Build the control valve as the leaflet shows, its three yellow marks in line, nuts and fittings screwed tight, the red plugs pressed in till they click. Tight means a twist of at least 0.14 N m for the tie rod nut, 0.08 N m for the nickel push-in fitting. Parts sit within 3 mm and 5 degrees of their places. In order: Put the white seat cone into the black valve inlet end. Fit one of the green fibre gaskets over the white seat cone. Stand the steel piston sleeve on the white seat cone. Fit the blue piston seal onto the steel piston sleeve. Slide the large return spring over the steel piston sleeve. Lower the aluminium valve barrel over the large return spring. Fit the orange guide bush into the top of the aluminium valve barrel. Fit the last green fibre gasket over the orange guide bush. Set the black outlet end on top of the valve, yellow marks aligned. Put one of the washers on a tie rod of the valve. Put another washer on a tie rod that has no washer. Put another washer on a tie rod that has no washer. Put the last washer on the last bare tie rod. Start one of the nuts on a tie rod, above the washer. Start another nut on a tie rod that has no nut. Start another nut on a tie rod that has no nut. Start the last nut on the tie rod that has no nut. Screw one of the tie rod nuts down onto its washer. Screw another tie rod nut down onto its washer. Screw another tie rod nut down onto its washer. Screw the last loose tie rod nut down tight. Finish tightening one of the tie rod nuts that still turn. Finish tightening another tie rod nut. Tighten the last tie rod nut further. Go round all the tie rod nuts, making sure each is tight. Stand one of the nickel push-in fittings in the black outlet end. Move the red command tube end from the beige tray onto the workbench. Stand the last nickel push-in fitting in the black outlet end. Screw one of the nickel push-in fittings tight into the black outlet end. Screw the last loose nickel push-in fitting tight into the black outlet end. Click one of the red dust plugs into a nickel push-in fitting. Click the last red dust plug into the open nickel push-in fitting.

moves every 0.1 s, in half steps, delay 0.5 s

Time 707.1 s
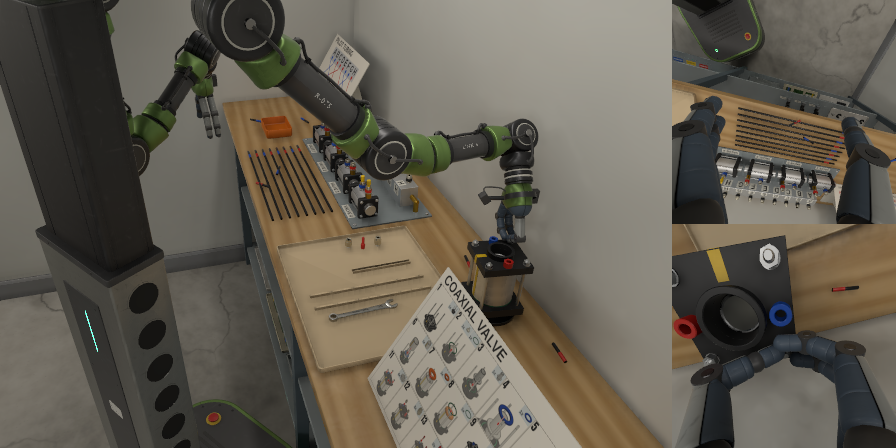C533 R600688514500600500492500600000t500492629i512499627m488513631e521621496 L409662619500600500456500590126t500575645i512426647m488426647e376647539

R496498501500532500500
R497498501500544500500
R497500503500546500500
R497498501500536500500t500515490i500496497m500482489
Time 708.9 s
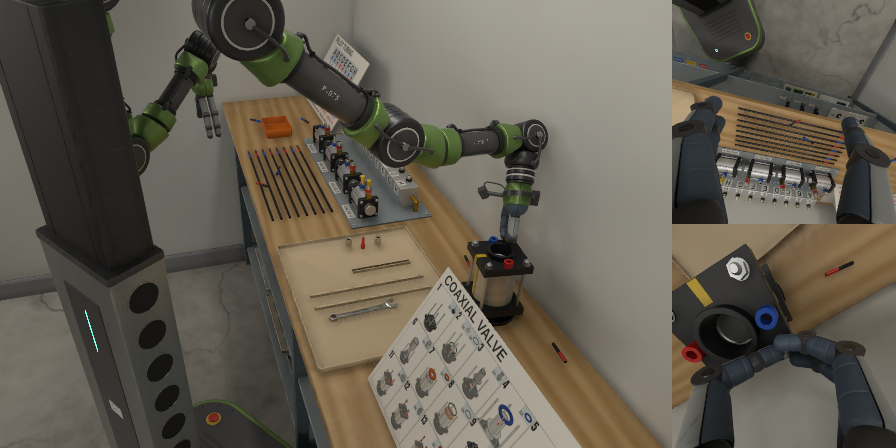C533 R600689515500600500520500598000t500492629i512500628m488513631e526615498 L409662619500600500456500590126t500575645i512426647m488426647e376647539

R501498490499394497500
R501500496499398497500i500502501m500498500
R501502498499424497500i500501501
R500500500499454497500
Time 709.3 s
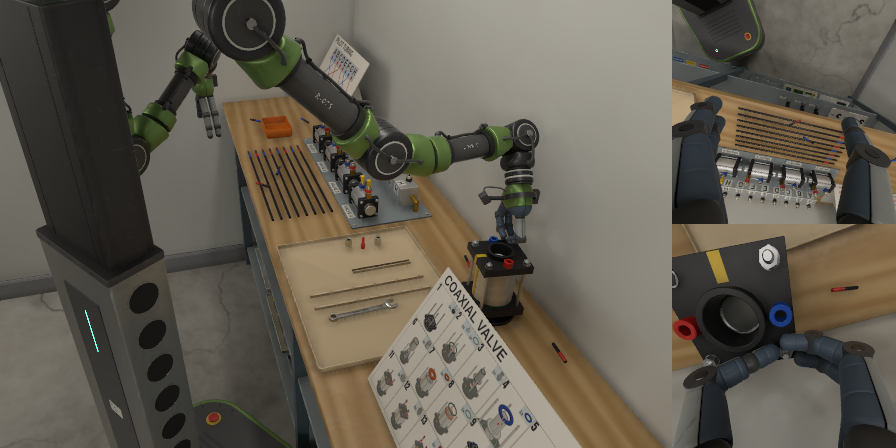C533 R600689514499600501485499599009t500486629i512507628m488517631e521621496 L409662619500600500456500590126t500575645i512426647m488426647e376647539

hold
Ri500501501
hold
hold
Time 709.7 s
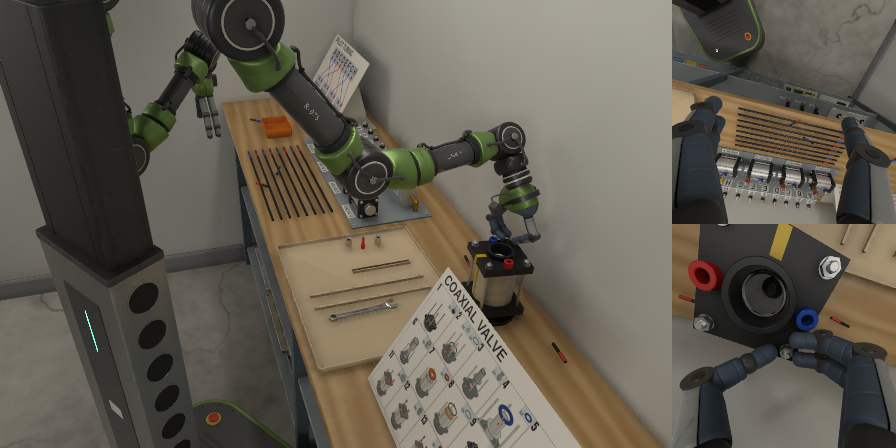C533 R601688513499600500436499576013t500485629i512514630m488515631e511630491 L409662619500600500456500590126t500575645i512426647m488426647e376647539

hold
hold
hold
Rt500505500i500496501m500495500
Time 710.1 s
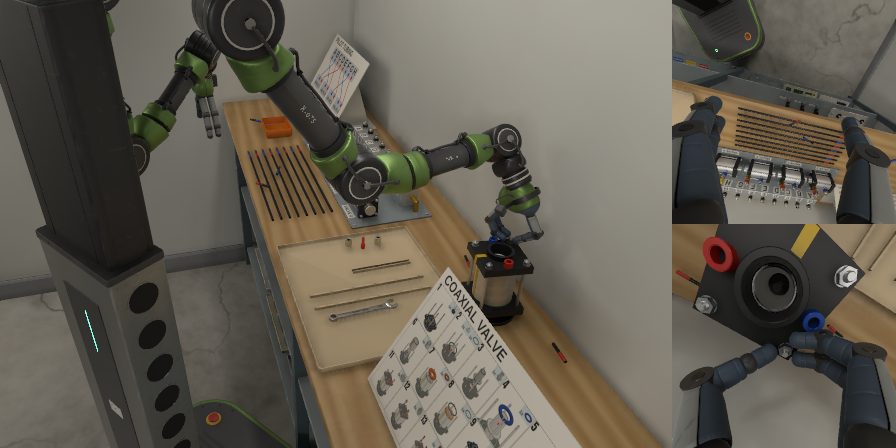C533 R601688513500600500426500567013t500485629i512514630m488515631e509632490 L409662619500600500456500590126t500575645i512426647m488426647e376647539

hold
Rt500505500i500496500m500495500
Rt500505500i500495500m500500499
Rt500505500i500495500m500500499
Rt500505500i500495500
R497500497500504500500t500501499i500500499m500498499
R496500499500516500500t500507494i500496497m500492496
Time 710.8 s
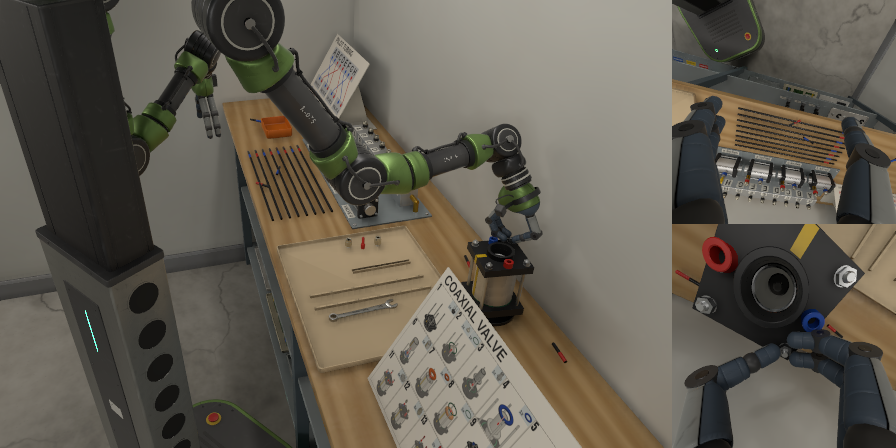C533 R601688513500600500426500567007t500488629i512512631m488512631e509632490 L409662619500600500456500590126t500575645i512426647m488426647e376647539

R494500498500530500500t500513489i500492494m500486493
R496500501500540500500t500516486i500490494m500483490
R496498501500544500500t500512491i500494497m500486493
R496498501500532500500t500510493i500498499m500487494
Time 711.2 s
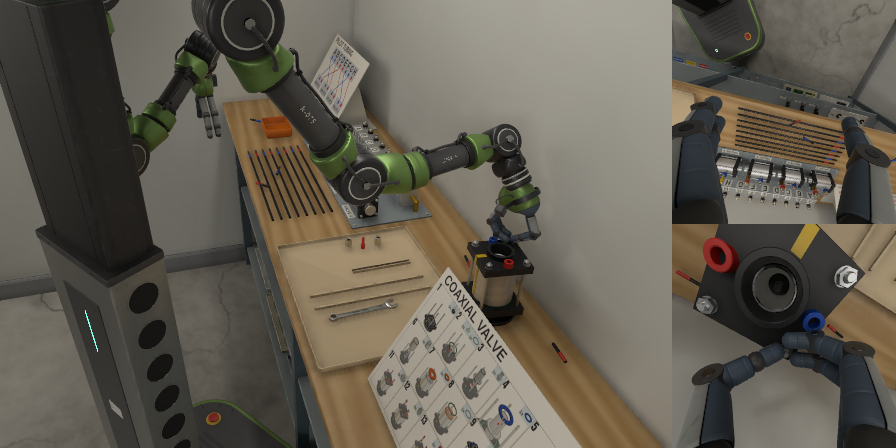C533 R601688513500600500426500567000t500492630i512507631m488513631e509632490 L409662619500600500456500590126t500575645i512426647m488426647e376647539

R496498501t500508495i500501500m500489495
Rt500507496i500501501m500490496
Rt500509494i500499499m500488494
R498498499500502500500t500511493i500497499m500487494
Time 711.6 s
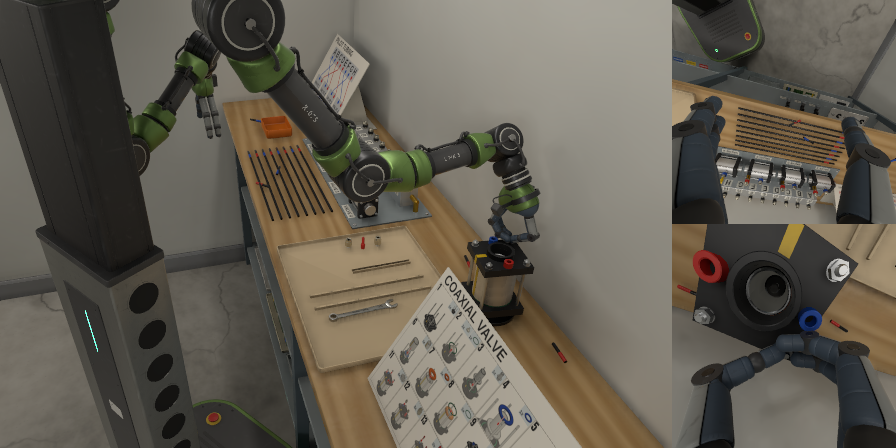C533 R601689513500600500436500577000t500493629i512501626m488513631e510631491 L409662619500600500456500590126t500575645i512426647m488426647e376647539

Rt500512491i500496497m500486492
Rt500514490i500495497m500484492
R496498499500502500500t500516487i500494496m500482490
R496498501500508500500
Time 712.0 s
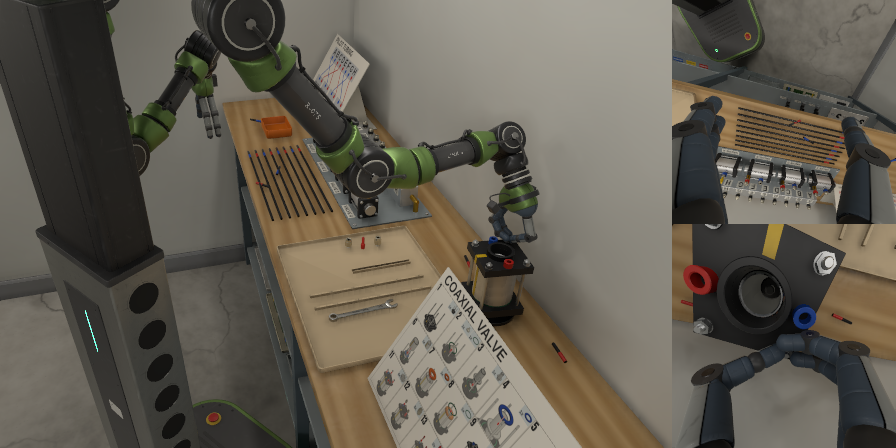C533 R601688513500600500445500584000t500492629i512502627m488513631e512629492 L409662619500600500456500590126t500575645i512426647m488426647e376647539

R496498501500514500500i500494496
R496498501500514500500
hold
hold
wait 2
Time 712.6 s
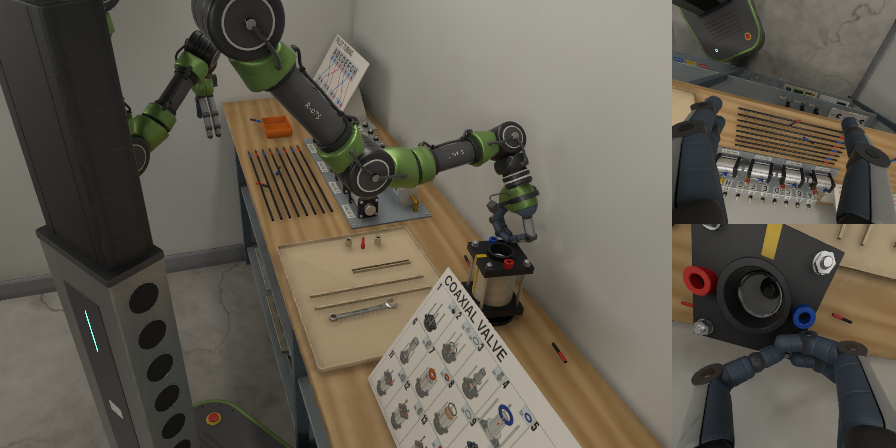C533 R601689513500600500446500584000t500493629i512500627m488513631e512629492 L409662619500600500456500590126t500575645i512426647m488426647e376647539

R496498501498512499500
R496498501500522500500
R496498501500532500500
R496498501500534500500
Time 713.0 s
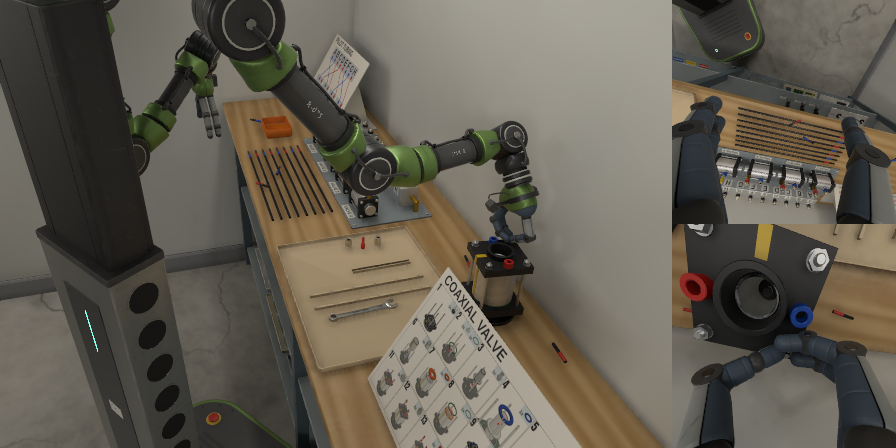C533 R601689513500600500451499587000t500493629i512500627m488513631e513628493 L409662619500600500456500590126t500575645i512426647m488426647e376647539

R496498501498526499500
R497498501498516499500
hold
hold
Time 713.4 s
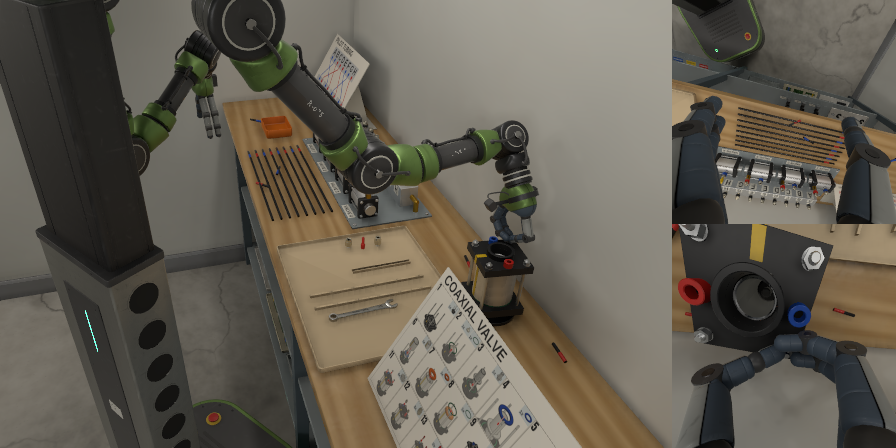C533 R601689514500600500457500590000t500493629i512500627m488513631e514627493 L409662619500600500456500590126t500575645i512426647m488426647e376647539

hold
hold
R496498501500516500500
R496498501500530500500t500516488m500481489
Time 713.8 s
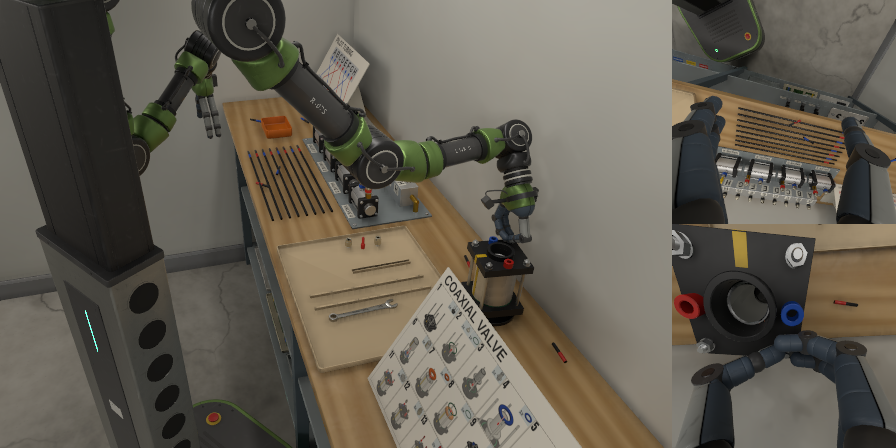C533 R600689514500600500469500595000t500493629i512500627m488513631e516625494 L409662619500600500456500590126t500575645i512426647m488426647e376647539

R496498501500530500500
hold
hold
hold
hold
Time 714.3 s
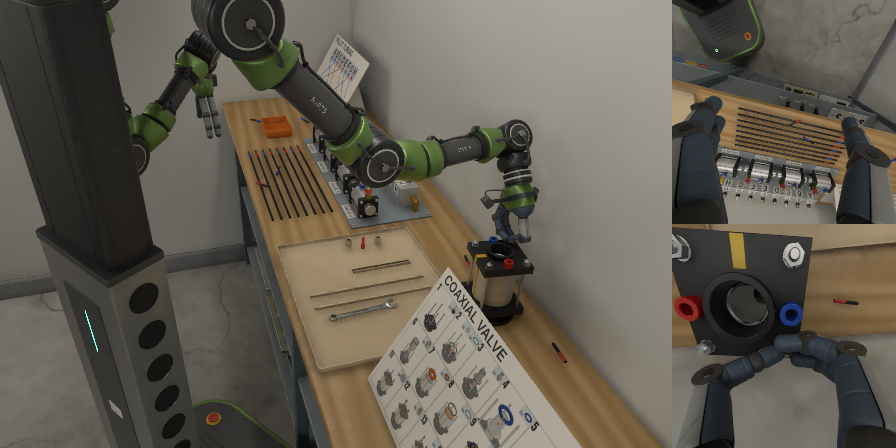C533 R600689514500600500473500596000t500493629i512500627m488513631e517625495 L409662619500600500456500590126t500575645i512426647m488426647e376647539

hold
R497498501500514500500
R497498501500524500500
R497498501500524500500
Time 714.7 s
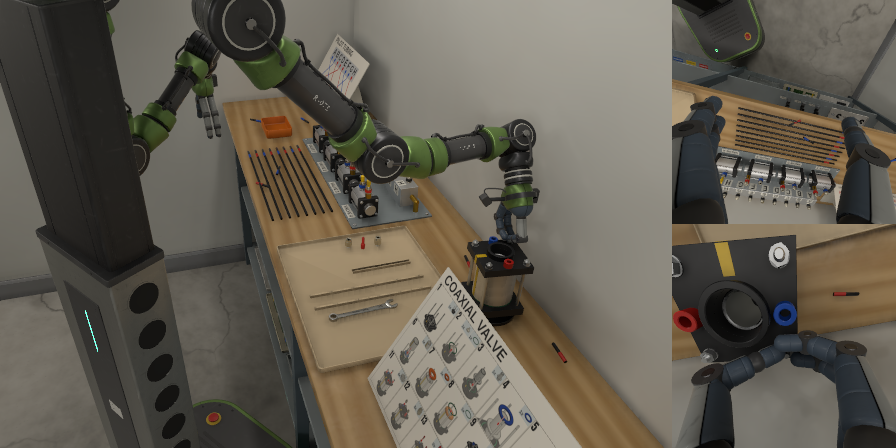C533 R600689514500600500483500599000t500493629i512500627m488513631e519623495 L409662619500600500456500590126t500575645i512426647m488426647e376647539

hold
hold
hold
hold
Rt500512492i500496497m500485492
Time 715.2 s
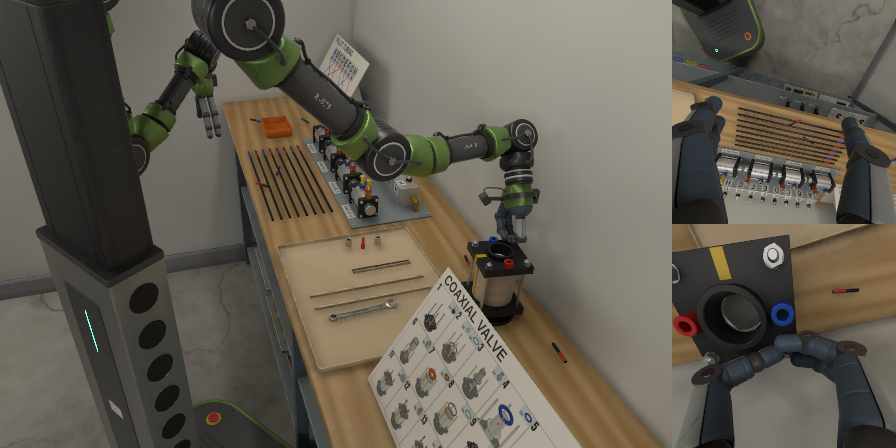C533 R600689514500600500490500600000t500493629i512500627m488513631e520622496 L409662619500600500456500590126t500575645i512426647m488426647e376647539

Rt500504497i500499499m500494497
Rt500499500i500501500m500501500
Rt500498500i500502500m500502500
Rt500496500i500503500m500504500
Rt500493500i500510501m500505500
Ri500511503m500502500
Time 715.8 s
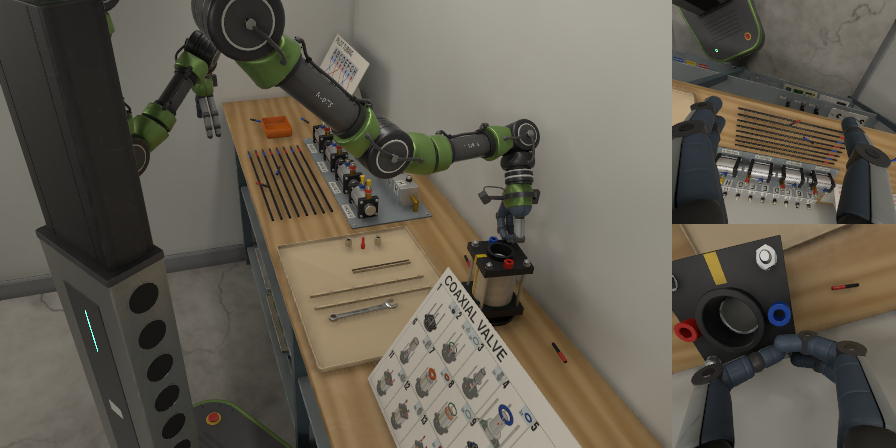C533 R600689514500600500495500600000t500492629i512500627m488513631e521621496 L409662619500600500456500590126t500575645i512426647m488426647e376647539

Ri500510503m500499500
hold
R496494499
R496488499501502498500t500500501
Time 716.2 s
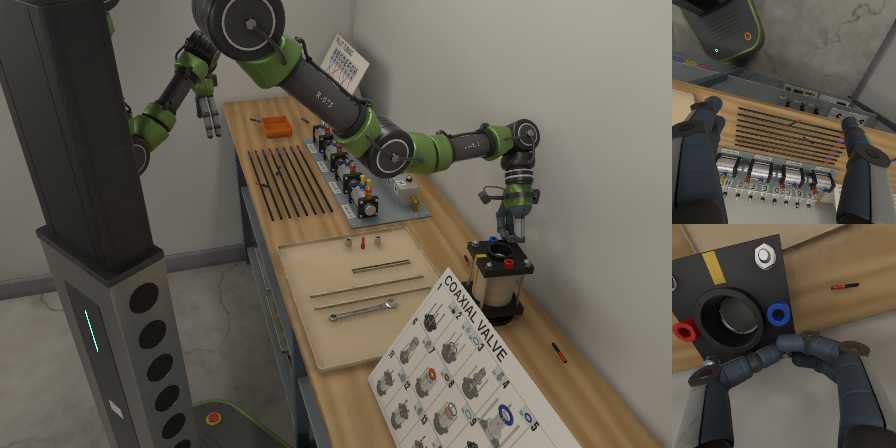C533 R600689514500600500495500600002t500490629i512502627m488515631e521621496 L409662619500600500456500590126t500575645i512426647m488426647e376647539

R495476496503508492500i500501501m500499500
R492464493506518483500
R486462487515538469500
R481462481521556458500
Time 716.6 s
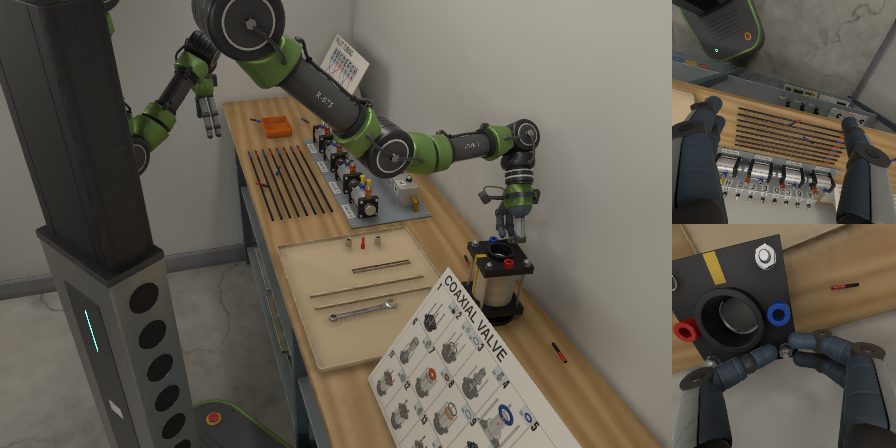C533 R600689514500600500495500600013t500485629i512513630m488516631e521621496 L409662619500600500456500590126t500575645i512426647m488426647e376647539

R478472478526564454500
R480478478528560457500
R481486481529554459500
R483488482532552462500
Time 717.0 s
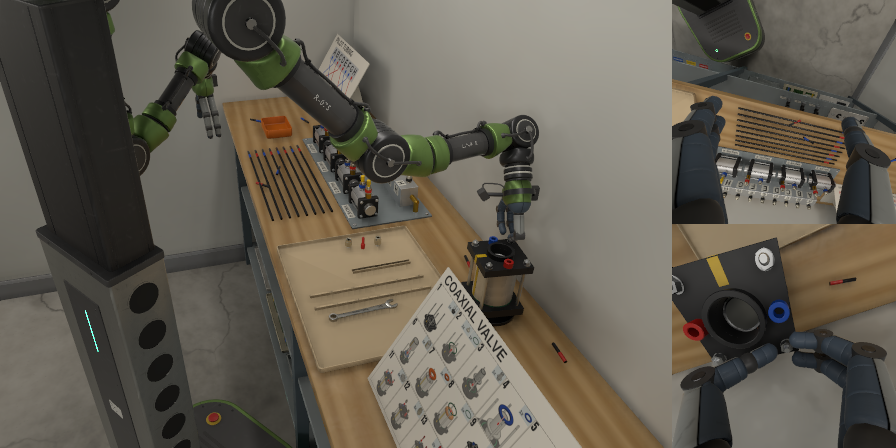C533 R600685514505600502500498600013t500485630i512514631m488515631e519623495 L409662619500600500456500590126t500575645i512426647m488426647e376647539

R482488479539560467500
R479486474548572472500
R478486471554580478500
R477488469558582484500
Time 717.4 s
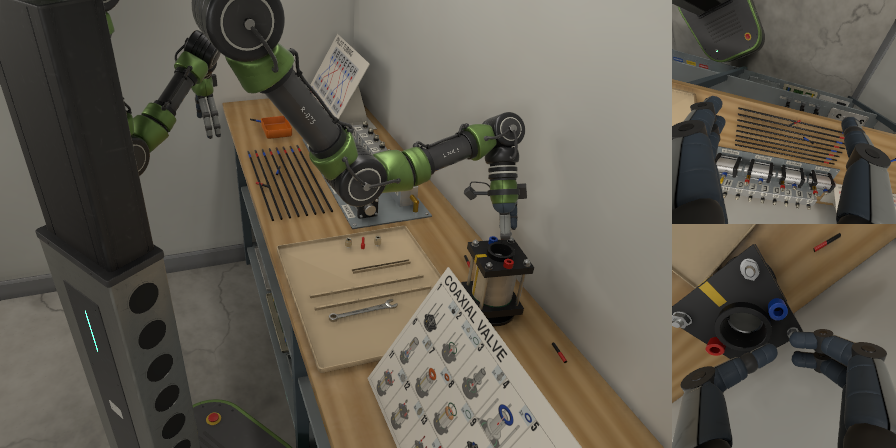C533 R598681511530595509529482594013t500485630i512514631m488515631e509632489 L409662619500600500456500590126t500575645i512426647m488426647e376647539

R476492471560582491500
R478496471560580497500
R478498471559578506500
R480498472557576511500
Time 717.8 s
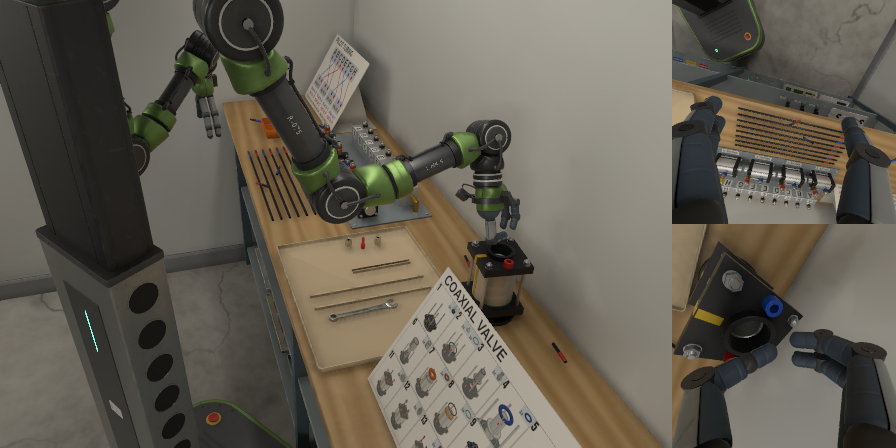C533 R596679508550585515552457574013t500485630i512514631m488515631e499638483 L409662619500600500456500590126t500575645i512426647m488426647e376647539

R481500470555576519500
R481502470552578528500
R481508470548582538500
R481512470546584543500
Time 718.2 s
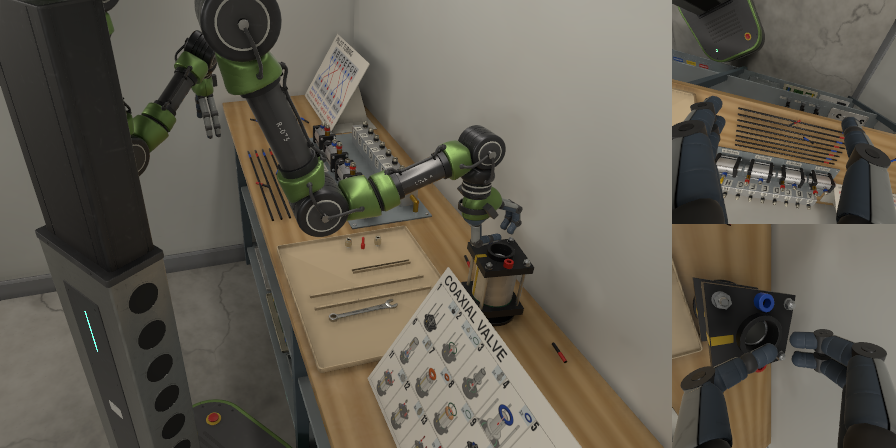C533 R593678504561577516572437529013t500485630i512514631m488515631e491642478 L409662619500600500456500590126t500575645i512426647m488426647e376647539

R483514471540588550500
R484516471534590554500
R486516472527592564500
R486516474518588570500
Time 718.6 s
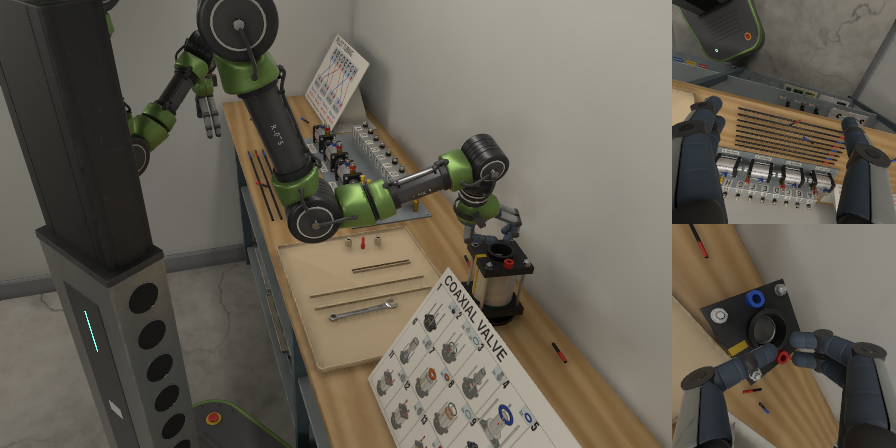C533 R591678500559579513580444479013t500485630i512514631m488515631e488643474 L409662619500600500456500590126t500575645i512426647m488426647e376647539

R491512478507574572500
R493508485498556567500
R495502490496534547500
R496498494497518528500
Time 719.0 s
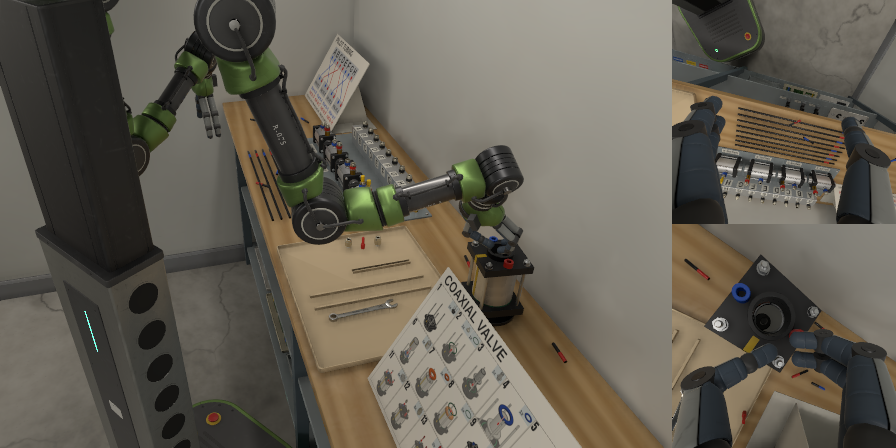C533 R588681495542590507570473434013t500485630i512514631m488515631e492642472 L409662619500600500456500590126t500575645i512426647m488426647e376647539

hold
hold
hold
R496498501
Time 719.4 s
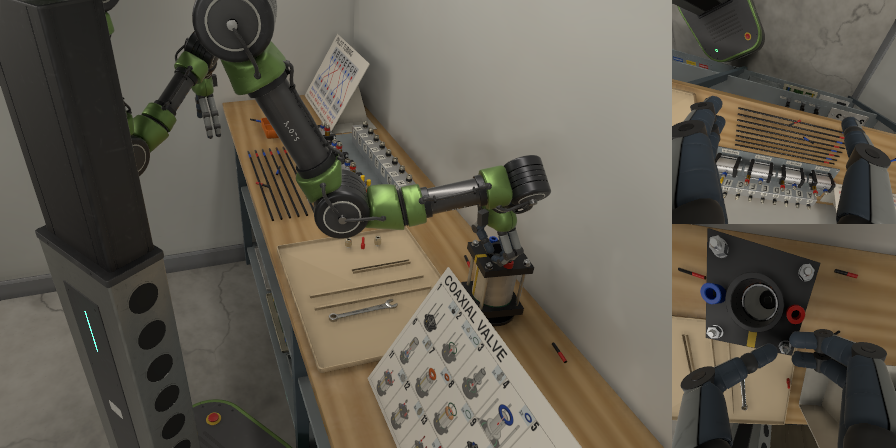C533 R586684492508600501544498410013t500485630i512514631m488515631e502638471 L409662619500600500456500590126t500575645i512426647m488426647e376647539

hold
hold
hold
hold
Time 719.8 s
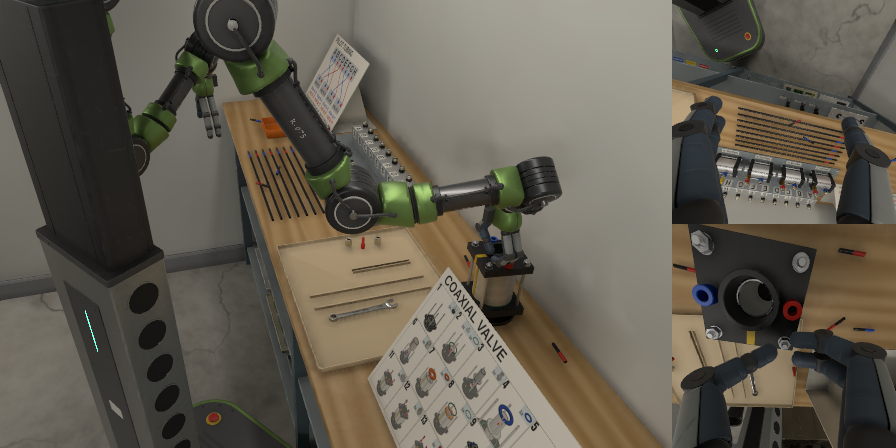C533 R586683491499600500540500408013t500485630i512514631m488515631e507636471 L409662619500600500456500590126t500575645i512426647m488426647e376647539

hold
R496498499501512498500
R497500497499526497500
R497500497499546497500
R499498496499562497500
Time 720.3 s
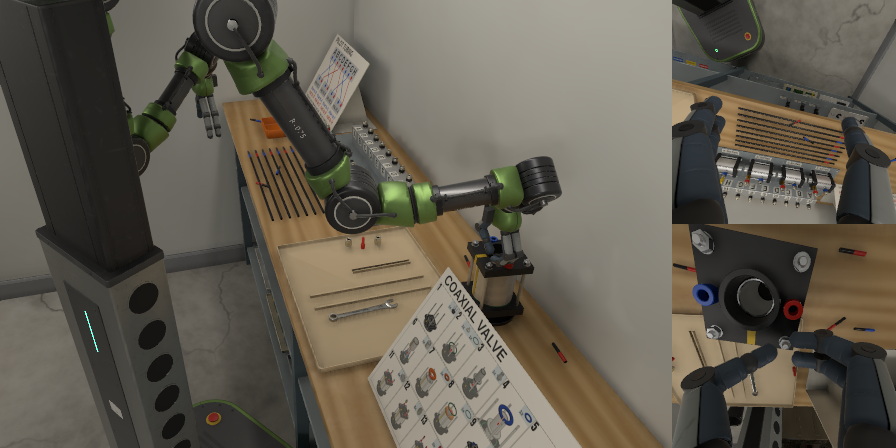C533 R586684491499600500540500408013t500485630i512514631m488515631e507636471 L409662619500600500456500590126t500575645i512426647m488426647e376647539

R497504497500566500500
R497508497501560498500
R497518497501542498500
R497524497501526498500
R496524499
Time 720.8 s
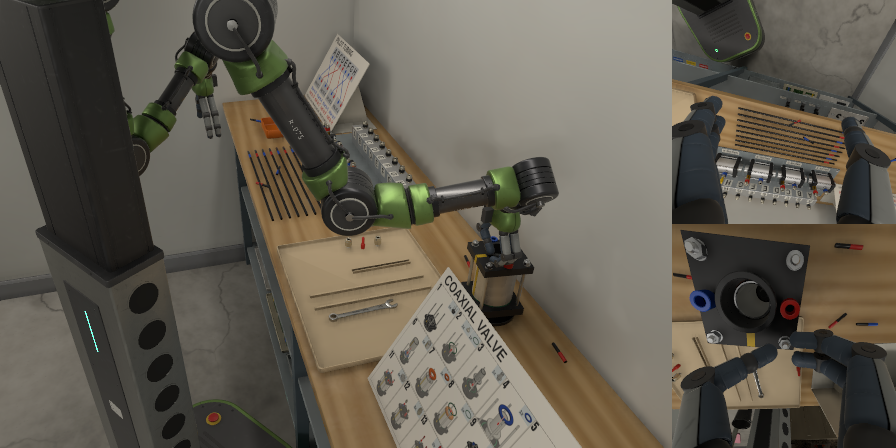C533 R586684491500600500530500405013t500485630i512514631m488515631e505637471 L409662619500600500456500590126t500575645i512426647m488426647e376647539

R498518499
R498510499
R498504499
hold
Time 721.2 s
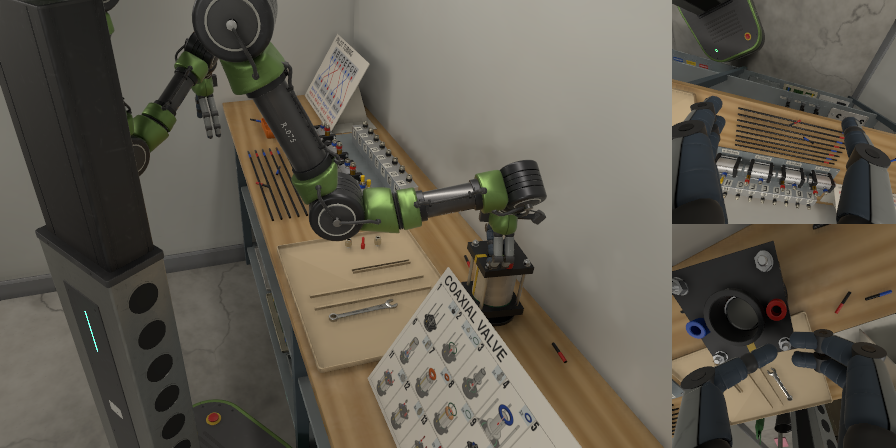C533 R586685491500600499498499400013t500485630i512514631m488515631e499639470 L409662619500600500456500590126t500575645i512426647m488426647e376647539

hold
hold
Rt500505500i500495500m500494500
hold
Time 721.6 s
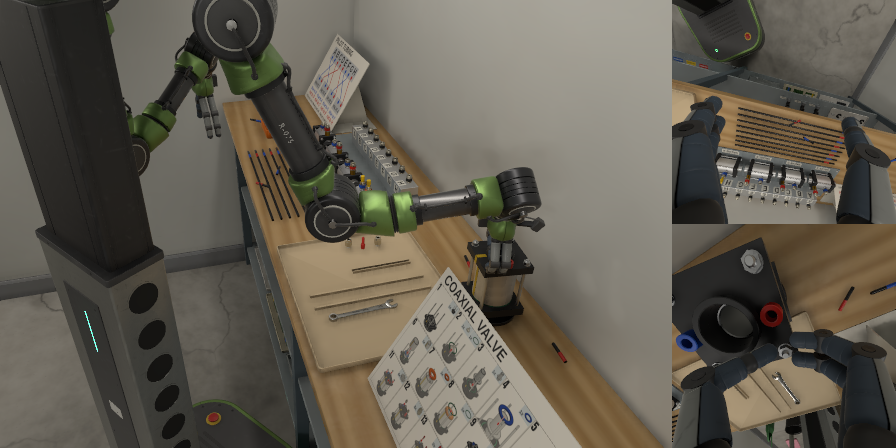C533 R586688490500600500493500400013t500485630i512514631m488515631e498640470 L409662619500600500456500590126t500575645i512426647m488426647e376647539

Rt500506500i500495500
Rt500506500i500495500m500500499
Rt500500499i500495500
Rt500503498i500498499m500496498
Rt500503497m500494497
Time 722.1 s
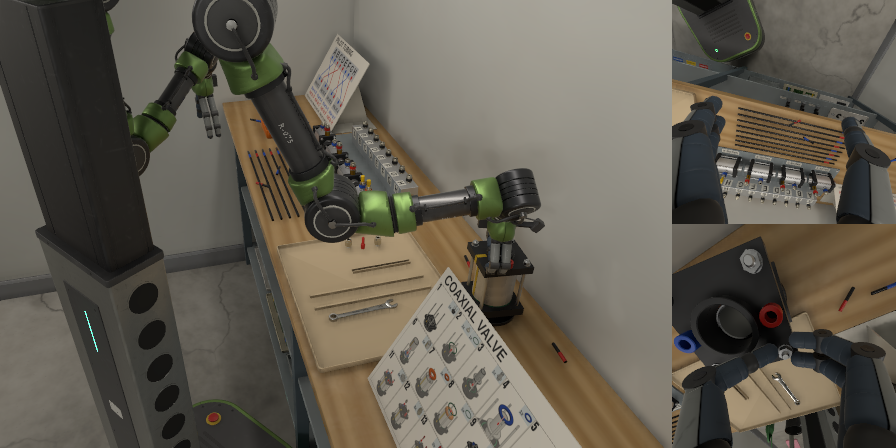C533 R586689490501600500493500400011t500486630i512513631m488514631e498640470 L409662619500600500456500590126t500575645i512426647m488426647e376647539

Rm500494498
R498498499500508500500t500503498i500499499
R498498499500522500500t500504498m500493497
R496498499500534500500
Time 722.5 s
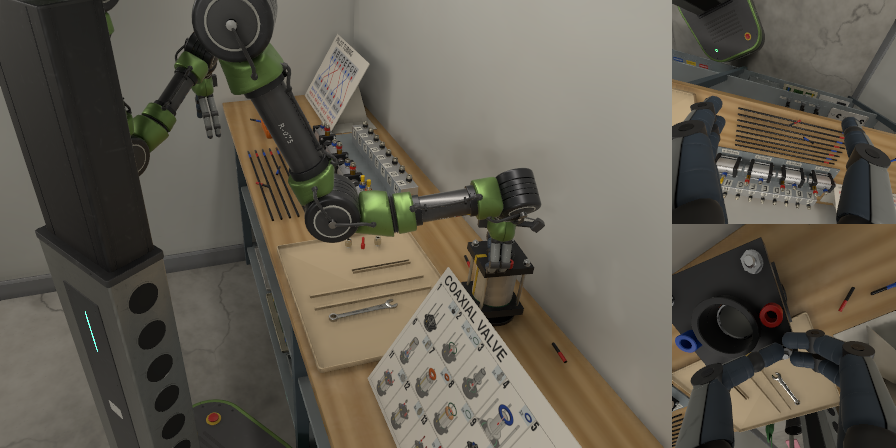C533 R586689490501600500493500400002t500491630i512506631m488513631e498640470 L409662619500600500456500590126t500575645i512426647m488426647e376647539

R497498497500544500500t500505497i500499499
R497498497500540500500
Rt500506497i500498499m500491496
hold
Rt500507496i500498499
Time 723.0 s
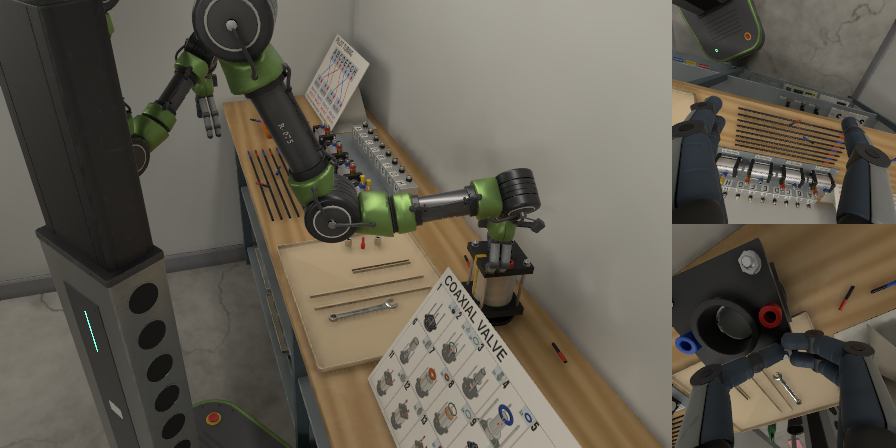C533 R586689490500600500489500401000t500492629i512506629m488513632e498640470 L409662619500600500456500590126t500575645i512426647m488426647e376647539

Rt500507495i500498499m500490495
hold
Rt500508494i500498498m500489494
R496498499501514498500
